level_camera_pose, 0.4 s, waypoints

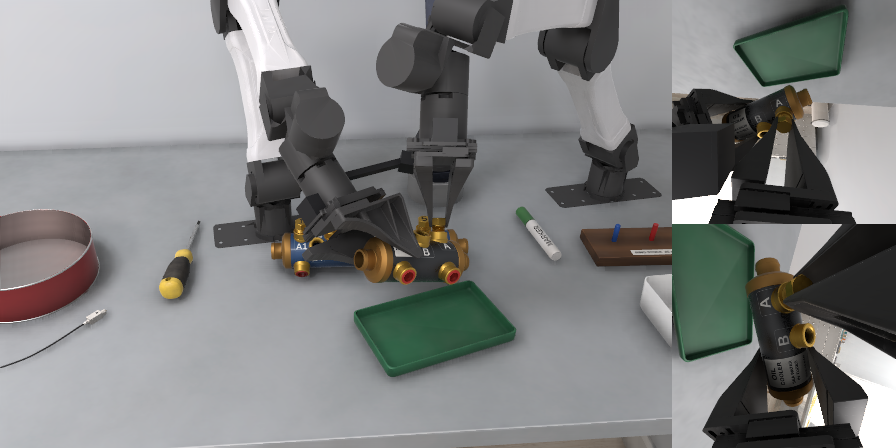R 82 499 670, 50 56 -66, 46 -82 -35, 53. L 130 472 721, -3 83 -56, 99 -3 -11, 17. Camera 636, 0 55 83, 100 0 0
R520625417550556434546418465053 L533618430497583444599497489017

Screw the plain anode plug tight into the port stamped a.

R520625417550556434546418465042 L532619431497583444600505501034
